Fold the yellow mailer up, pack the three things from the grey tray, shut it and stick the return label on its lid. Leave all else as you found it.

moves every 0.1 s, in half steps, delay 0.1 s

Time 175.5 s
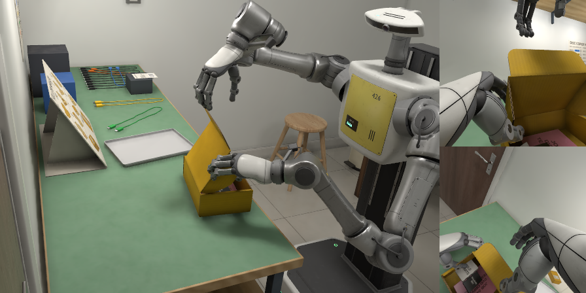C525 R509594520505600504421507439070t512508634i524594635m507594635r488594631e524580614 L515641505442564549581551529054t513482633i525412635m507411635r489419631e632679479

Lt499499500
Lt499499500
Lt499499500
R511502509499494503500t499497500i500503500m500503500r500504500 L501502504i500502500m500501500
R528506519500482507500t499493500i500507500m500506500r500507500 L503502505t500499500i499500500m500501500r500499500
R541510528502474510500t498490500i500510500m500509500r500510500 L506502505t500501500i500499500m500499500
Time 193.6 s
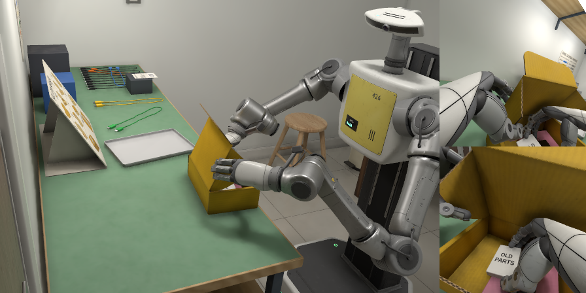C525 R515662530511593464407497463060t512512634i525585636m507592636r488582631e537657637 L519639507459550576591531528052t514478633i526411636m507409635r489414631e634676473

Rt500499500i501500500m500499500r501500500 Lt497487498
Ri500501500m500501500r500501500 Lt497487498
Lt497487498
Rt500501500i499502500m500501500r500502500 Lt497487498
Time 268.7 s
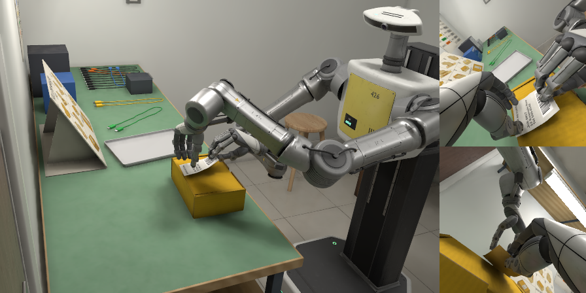C525 R507645534416550477454413481000t517543634i525557635m507555635r489550631e542663633 L489644526501600500546499411032t515473634i525426635m507425635r489424631e579619487

R504506499t496509497 L504524499
R503506501t496509497 L503524501
R504506502t496509497 L504524502
R504504502t496509496 L504518502
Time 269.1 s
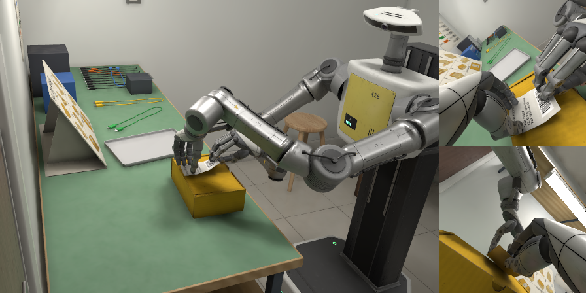C525 R507647534416550477454413481000t517543634i525557635m507555635r489550631e542664634 L489649527501600500546499411032t515473634i525426635m507425635r489424631e580622487

Rt496509496m499495497
Rt496509496
Rt496509497
Rt496508498m500495498 Lm500500501
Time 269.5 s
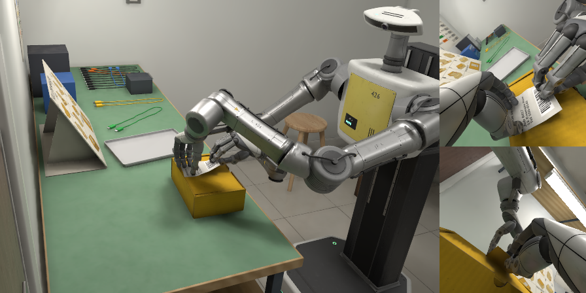C525 R508647534416550477454413481000t517543634i525557635m506555635r489550631e543664634 L490650527500600499546499411032t515473634i525426635m507426635r489424631e580623487

R501496502502500499500t498504499i500499499m500498499
R500496500504500495500t500500499i500501500m500501500
R500496500503500493500t500499500r500501500 Lm500499501
R500494500502498492500t500499500i500501500m500501500
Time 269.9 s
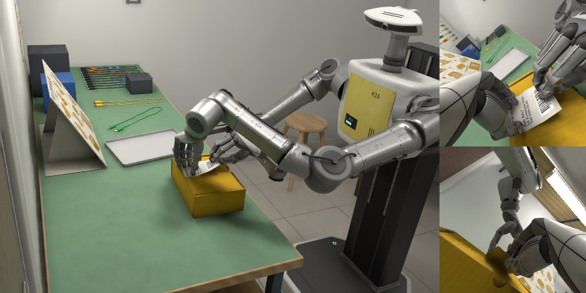C525 R508647534417551478453414480000t517543634i525557635m506555635r489550631e543664633 L490650527500600499546499411032t515474634i525426635m506426635r489424631e580623487

R500496500503498493500t500499500i500501500m500501500r500502500
R500496500504500492500t500498500i500503500m500502500r500503500e493492497 Lt500500499
R498496501507500485500t499493500i500507500m500507500r500507500 Lm500498501
R497494499510500476500t498488500i500510500m500512500r500515501
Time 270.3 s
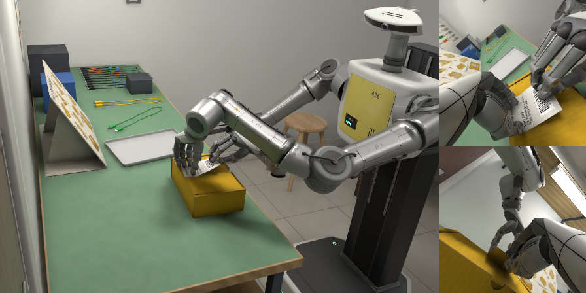C525 R508647534420556478448417478000t517541634i525559635m506557635r489552631e542663633 L490650527500600499546499411032t515474634i525426635m506426635r489424631e580623487

R497496499511500470500t497483500i500511500m500513500r500517501 Lt500499500
R499496498513500469500t497483499i500509500m500511500r500511500 Li500501500m500499501
R500494500513500469500t498485499r500509500e492486471 Lt500495500i500503500m500501500
R502494499513500469500t498488499 Lt500491499i500505499m500503500r500507500
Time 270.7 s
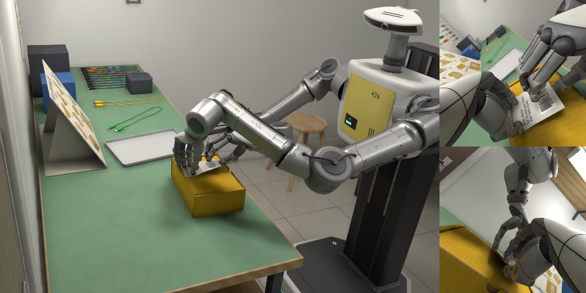C525 R507647534432572483434431472026t515528633i525571635m506571635r489569632e541662629 L490650527500600500546500411031t515473633i525426635m506426635r489424631e581623487

R507494500512500475500t498490500 Lt500492499m500502500r500501500
R512490504507500483500t499493501r500502500 Lt500495499i500501499m500501500r500499500
R511492505505500489500t500502501 Lt499500500i500498500
R511492505503500491500t501508501 Lt499503501i500497501m500499501
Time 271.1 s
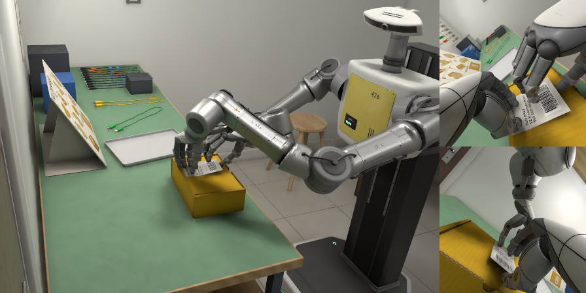C525 R508647534446583489423446467040t513517633i525573635m506573635r489574632e540660624 L489651527500600500546500411021t516467633i525431634m507428634r489426631e580623487

R530480511500500500500t501510501 Li500497501m500498501
R552464522495502511500e499498498 Lt499504501
R572476530494500516500e506508505 Lt499505501i500497501
R582508533496500512500e526534509
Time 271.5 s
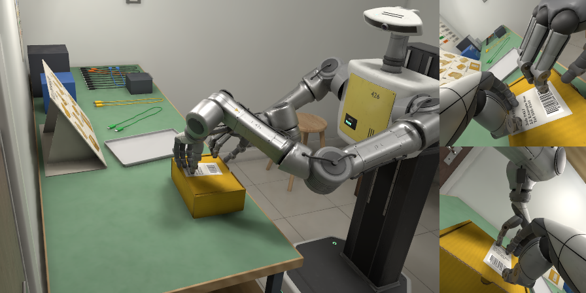C525 R514643537446583488423446468031t515526634i525573635m506573635r489575632e541660623 L490651527500600500546500411022t516467633i524429635m507427634r489425631e581623487

R571546529494498509500e555568523
R550574519490496507500e559572549 Lt499504501
R524592510487494506500e549558573
R507600503486492505500e537542581
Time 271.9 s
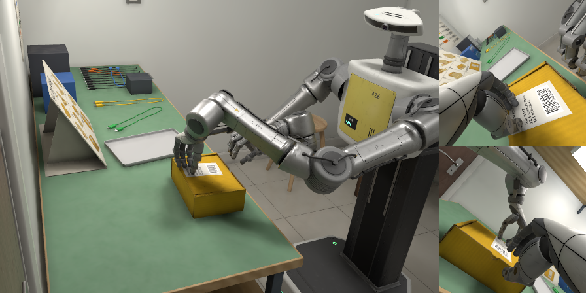C525 R527650542440578483428438469030t515527634i525573635m506573635r489575632e549670628 L490650527500600500546500411024t516468633i524429635m506427634r489425631e581623487

R493576497490492502500 Lt499504501
R484534494
R485506493 Li501497501
hold
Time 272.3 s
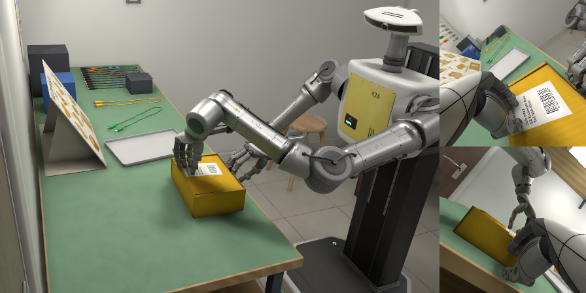C525 R527664542439575475430434471030t515527634i525573635m506573635r489575632e554676640 L490650527500600500546500411024t515469634i524429635m506427634r489425631e581623487

Rm500503501
hold
Rm501504502
Rm501505502 L505506494
L509506489500500500500
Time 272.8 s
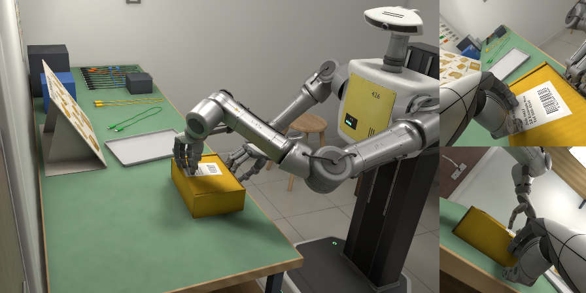C525 R526664541439575475431434471029t515527634i525573635m506571635r489575632e554676640 L490650527500600500546500411025t515469634i525429635m506427634r489425631e580623487

L523506494i500498500
Rm500506502 L541508506
L553508517
L555508520i500502500m500502500r500509500
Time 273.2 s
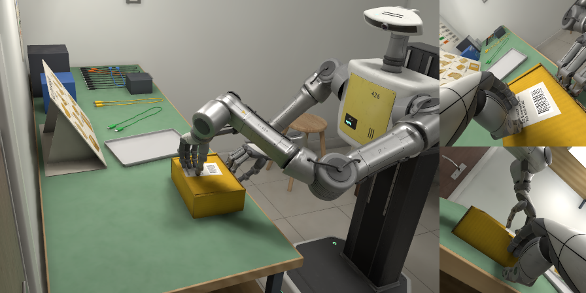C525 R526664541439575475431434471029t515527634i525573635m506572635r489575632e554676640 L495651527499600500546500411029t515471634i525426635m506426635r489425631e583626484

Rm500506501 L555508520i500499500m500499500r500500501
L555508520i500499500r500499500
Rm501507501 L555508523
L554506521m500499501
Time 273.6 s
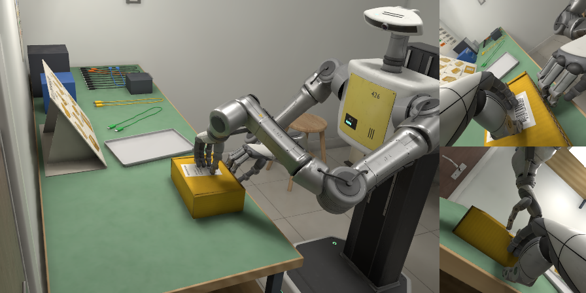C525 R526664541439575475431434471029t515527634i525573635m506573635r489575632e554676640 L506651531499600499546500411029t515472634i524427635m506426635r489426632e589633479

L540496516t500501500r500499500
L519482506t500502500
L489476498
Rm500501500 L465480492
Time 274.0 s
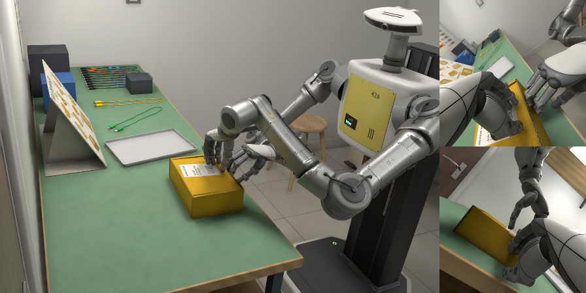C525 R526665541439575475430434471032t515527634i525573635m507578636r489575632e554676640 L511649533500600500546500411031t515473634i525426635m506425635r489425631e592635476

L450484488
Rm499499500 L444488486
Rm499497500 L430494483
L410504480
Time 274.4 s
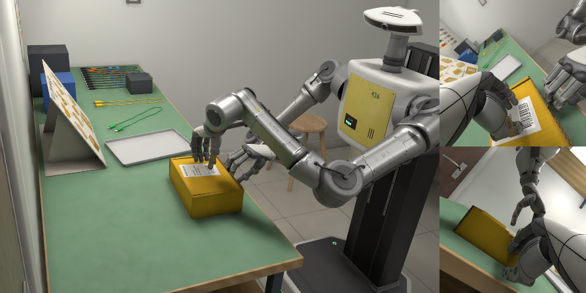C525 R526664541439575475430434471032t515527634i525573635m507578636r489575632e554676640 L500647531501600500546500411032t515474634i525426635m506425635r489425631e587629480

Rm500497499 L426516485
L467526494
L511522505
L541510513
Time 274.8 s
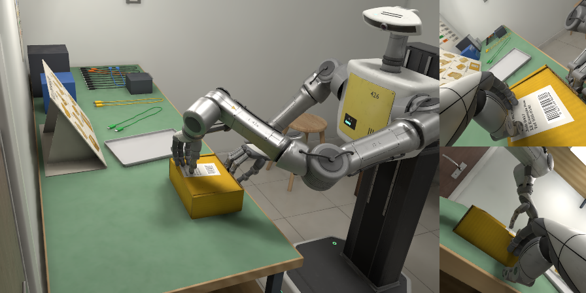C525 R525664541439576475430434471030t515527634i525573635m506574635r489575632e554676640 L488650528501600500546500411032t515474634i525426635m506426635r489425631e579622489

L555508520
L556508522
L555508523e528528473
L556508524m500498501
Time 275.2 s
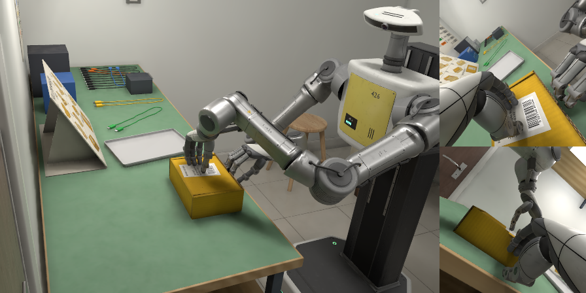C525 R526664541439575475430434471030t515527634i525573635m506574635r489575632e554676640 L498651532499600499546500411031t515473634i525426635m506426635r489425631e585629483

L558508523
L558506523
L543496516m501498501
L522482507
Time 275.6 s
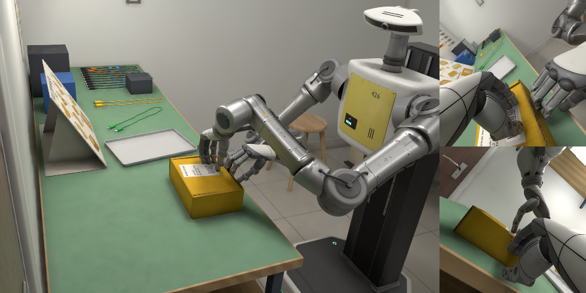C525 R526664541439576475430434471030t515527634i525573635m506574635r489575632e554676640 L509651537499600499546500411032t515474634i525426635m506426635r489425631e590634478

L507478503
Lm500501499
hold
hold
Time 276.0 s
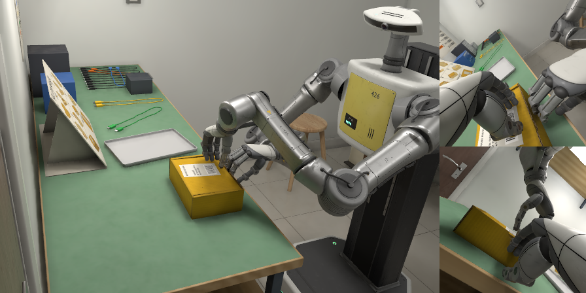C525 R526664541439576475430434471030t515527634i525573635m506574635r489575632e554676640 L510648537500600500546500411032t515474634i525426635m507425635r489425631e590633478

R513464505501500497500 L506460491t500502500i500497500m500497500r500497500
R520430511503500493500e483484465 L512424475t499506500i500493500m500494500r500494500
R510410510505500489500e470470453 L522420451t499509500i500490500m500491500r500491500
R488410511506500488500e464462455 L529440429t498511500i500489500m500490500r500489500
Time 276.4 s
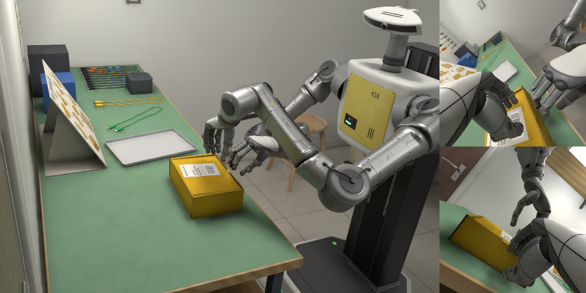C525 R528656542442578476428437470030t515527634i525573635m506574635r489575632e552674637 L512639534500600500546500411040t514477634i525421635m507421635r489421631e590629476

R461420517505502489500e461460479 L531456415t498511500i500489500m500489500r500489500
R440434529504502492500e461460507 L533464411t498510500i500491500m500490500r500490500
R430444536503500493500e462460526 L533468411i500494500
R429446537502500496500 L533468411
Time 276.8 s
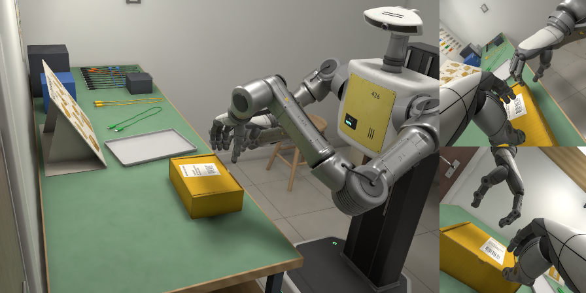C525 R519641547448583479424444468030t515527634i525573635m506574635r489575632e545666632 L518630516499600500546500411066t512490634i525408635m507408635r489407631e596624467

R429446537502500496500 L533470411
R432450535 L532472417
R456468524501502497500 L521482446
R485488510500502500500 L509492482
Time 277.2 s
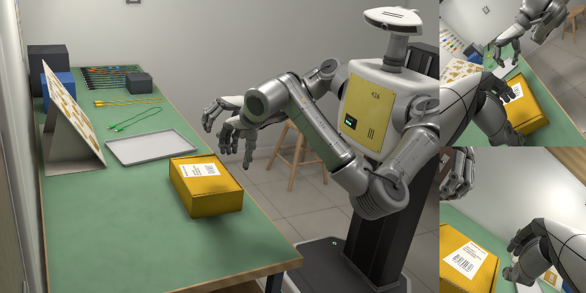C525 R504631554451585480422447467030t515527634i525573635m506574635r489575632e538658638 L524624498499600500546500411069t512492634i525407635m507406635r489406631e604620458

R499496503
hold
hold
hold
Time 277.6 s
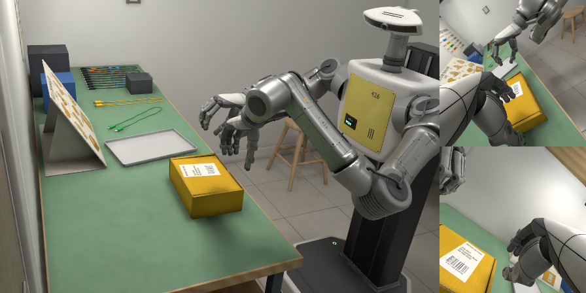C525 R503630554451585480422447468030t515527634i525573635m506574635r489575632e537657639 L525624498500600500546500411069t512492634i525407635m507406635r489406631e605619457

hold
hold
hold
hold
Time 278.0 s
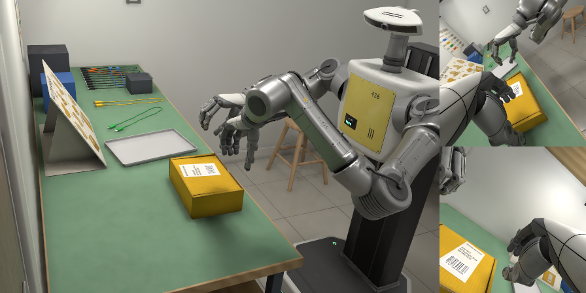C525 R503630554451585480422447468030t515527634i525573635m506574635r489575632e537657639 L525624498500600500546500411069t512492634i525407635m507406635r489406631e605619457

hold
hold
hold
hold
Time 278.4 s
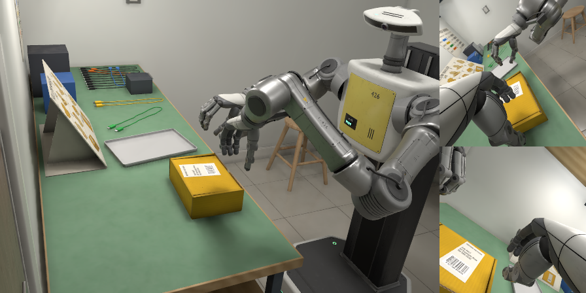C525 R503630554451585480422447468030t515527634i525573635m506574635r489575632e537657639 L525624498500600500546500411069t512492634i525407635m507406635r489406631e605619457

done
